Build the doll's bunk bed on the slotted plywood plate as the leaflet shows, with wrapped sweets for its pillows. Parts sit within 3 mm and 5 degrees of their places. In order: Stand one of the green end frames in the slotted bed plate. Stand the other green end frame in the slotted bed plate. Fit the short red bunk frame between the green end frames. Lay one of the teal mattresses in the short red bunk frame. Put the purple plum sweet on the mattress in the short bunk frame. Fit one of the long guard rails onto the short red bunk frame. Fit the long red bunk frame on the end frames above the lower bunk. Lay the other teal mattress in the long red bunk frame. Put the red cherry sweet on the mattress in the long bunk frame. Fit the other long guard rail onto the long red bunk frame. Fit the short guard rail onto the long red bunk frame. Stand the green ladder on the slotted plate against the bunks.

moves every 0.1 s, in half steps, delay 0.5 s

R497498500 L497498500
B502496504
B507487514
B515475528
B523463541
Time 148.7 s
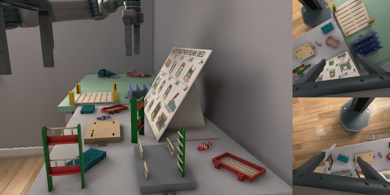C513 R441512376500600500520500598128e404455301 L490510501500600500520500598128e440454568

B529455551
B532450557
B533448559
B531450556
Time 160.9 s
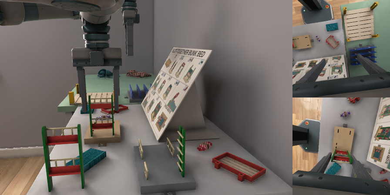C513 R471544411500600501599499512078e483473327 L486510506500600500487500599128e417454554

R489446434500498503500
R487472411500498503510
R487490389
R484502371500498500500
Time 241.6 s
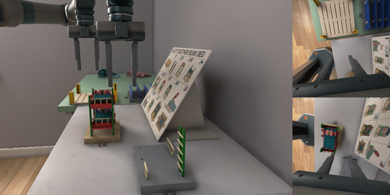C513 R491529409500600490599501513052e483464328 L444525489500600500599500513060e402462562

R573552420507500500497
R554564441
R535572460504500499497
R518568477
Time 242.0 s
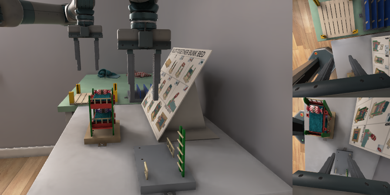C513 R509536391500600496599501513046e480468313 L444525489500600500599500513060e402462562

R509554489502500499497
R502532496
R499516498499500498497
hold
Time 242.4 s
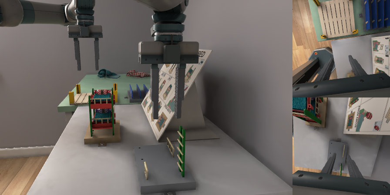C513 R518544381499600499599501513040e477473306 L444525489500600500599500513060e402462562

R497500500500500500497
hold
R499498498502500499497
R499496498
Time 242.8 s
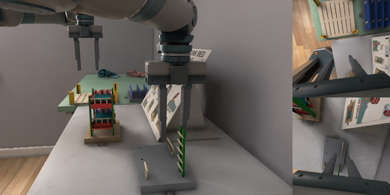C513 R520553379499600500599501513034e477477306 L444525489500600500599500513060e402462562

hold
hold
R500512500
R500526500
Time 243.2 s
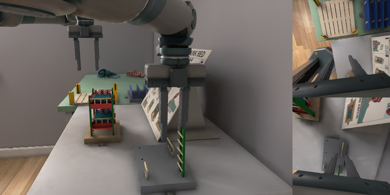C513 R520553379499600500599501513028e477478306 L444525489500600500599500513060e402462562

R498538501500500500497
R498542501500500500497
R497536500
R499528498
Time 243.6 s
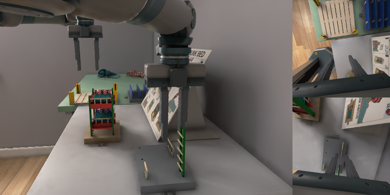C513 R520553379500600500599500513028e477478305 L444525489500600500599500513060e402462562

R499514498
hold
hold
R497500500500500500493
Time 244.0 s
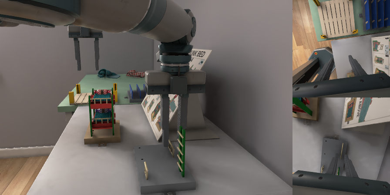C513 R520560379500600500599500513025e477481306 L444525489500600500599500513060e402462562

hold
R499498498500500500493
R498498497
R498498497500500500496
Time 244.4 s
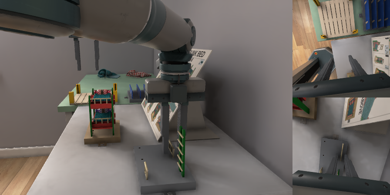C513 R520561379500600500599500513025e476482307 L444525489500600500599500513060e402462562

hold
R499496498500500500497
R499486498
R499470498
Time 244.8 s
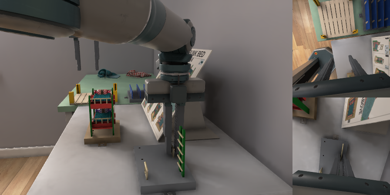C513 R520562379500600500599500513011e476482307 L444525489500600500599500513060e402462562

R497446500500500500504
R492428503
R485416513
R473416524
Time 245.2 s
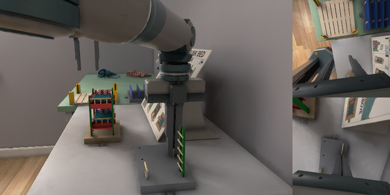C513 R520561379500600500599500513003e476482307 L444525489500600500599500513060e402462562

R458426540
R442438554
R425450571e514468537
R414456582e517472552
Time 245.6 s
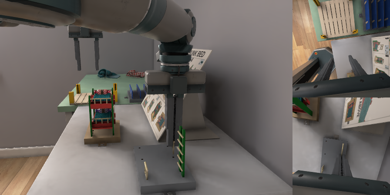C513 R519552380500600500599500513003e477477306 L444525489500600500599500513060e402462562

R407460589
R402460593 L497498500
R402462593
R401462591
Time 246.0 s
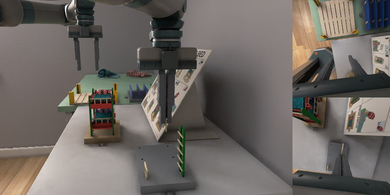C513 R513542386500600500599500513003e478472309 L444525489500600500599500513060e402462562

R407466587
R416470578
R431480562
R447490546
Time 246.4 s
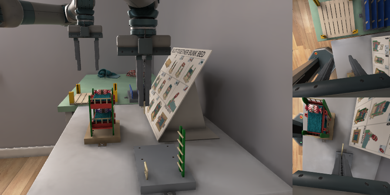C513 R499536401500600500599500513003e481468319 L444525489500600500599500513060e402462562

R465504530
R480512517
R490512507
hold
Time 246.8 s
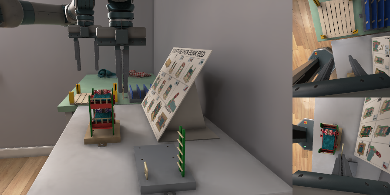C513 R485530415500600500599500513003e483465331 L444525489500600500599500513060e402462562

hold
hold
R497500500
R497502500
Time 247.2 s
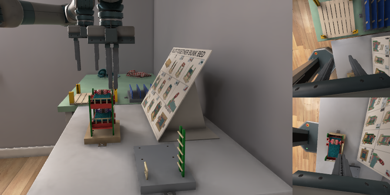C513 R479531420500600500599500513003e484466336 L444525489500600500599500513060e402462562

R497506500
R499506498
R499506498
R499504498
R499504498
